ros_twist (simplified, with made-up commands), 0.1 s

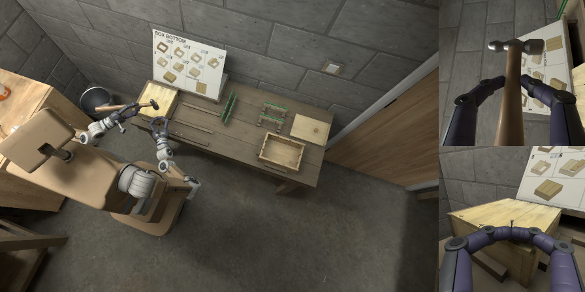R 425 -68 82, 82 57 0, 57 -82 0, 0, tips 0 -7 130, 0 5 131. L 383 -23 257, 78 -61 11, 11 -4 -99, 15, tips 0 18 146, 0 -14 146. Base. Camera -16 -629 1385, 29 12 -95, 35 -94 -1

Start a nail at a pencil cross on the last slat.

right_twist: {linear: {x: 0.000, y: 0.000, z: 0.000}, angular: {x: 0.00, y: 0.00, z: 0.00}}
right_gripper: {position: 0.000}
right_thumb: {thumb_x: 0.000, thumb_y: 0.000, thumb_z: 0.000}
right_index: {index_x: 0.000, index_y: 0.000, index_z: 0.000}
left_twist: {linear: {x: -0.001, y: -0.004, z: 0.009}, angular: {x: -0.05, y: -0.03, z: -0.01}}
left_gripper: {position: 0.000}
left_thumb: {thumb_x: 0.000, thumb_y: 0.000, thumb_z: 0.000}
left_index: {index_x: 0.000, index_y: 0.000, index_z: 0.000}
cmd_vel: {linear: {x: 0.000, y: 0.000}, angular: {z: 0.00}}
